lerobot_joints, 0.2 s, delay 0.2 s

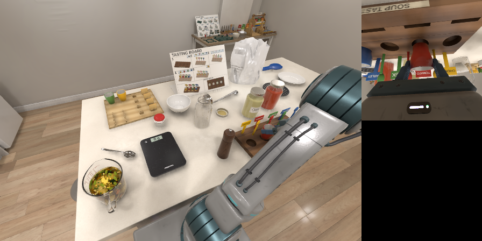R joints 84 32 4 107 60 51 56, 293 -490 84, 71 -1 -70, 2 100 0, 58. Torso joints 537. Base. Head -24 44. Camera -1 117 643, 66 -29 -69, -41 -91 0
{"j1.pos": 84.5, "j2.pos": 32.1, "j3.pos": 4.1, "j4.pos": 106.8, "j5.pos": 60.0, "j6.pos": 50.9, "j7.pos": 56.0, "grip.pos": 52, "t1.pos": 537.3, "forward.pos": 0.0, "left.pos": 0.0, "turn_left.pos": 0.0, "pan.pos": -24.0, "tilt.pos": 44.0}

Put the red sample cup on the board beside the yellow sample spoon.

{"j1.pos": 84.6, "j2.pos": 33.0, "j3.pos": 4.2, "j4.pos": 107.0, "j5.pos": 60.7, "j6.pos": 50.3, "j7.pos": 54.8, "grip.pos": 44, "t1.pos": 537.3, "forward.pos": 0.0, "left.pos": -0.2, "turn_left.pos": 0.0, "pan.pos": -23.9, "tilt.pos": 43.9}
